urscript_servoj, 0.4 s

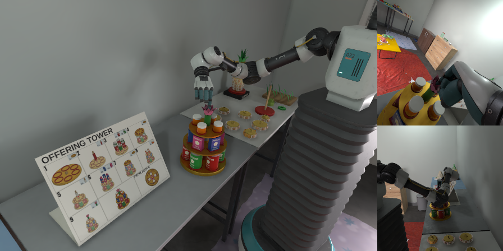R joints 23 47 95 96 -80 -44, 497 -318 283, 12 36 -93, 52 77 37, 0, tips 21 44 81, 16 52 126, 6 44 74, -10 40 66, -22 39 60. Torso joints 446. Base. Camera 1115 363 721, -52 -69 -50, -81 58 6
servoj([0.4101, 0.8270, 1.6536, 1.6759, -1.3917, -0.7724])
rq_move(255)
set_thumb([0.021, 0.044, 0.081])
set_index([0.016, 0.052, 0.126])
set_middle([0.006, 0.044, 0.074])
set_ring([-0.010, 0.040, 0.066])
set_little([-0.022, 0.039, 0.060])
set_torso([0.446])
set_base([0.000, 0.000, 0.0000])

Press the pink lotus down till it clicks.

servoj([0.4295, 0.8428, 1.6861, 1.6575, -1.4265, -0.7066])
set_thumb([0.022, 0.045, 0.081])
set_index([0.019, 0.039, 0.121])
set_middle([0.006, 0.043, 0.075])
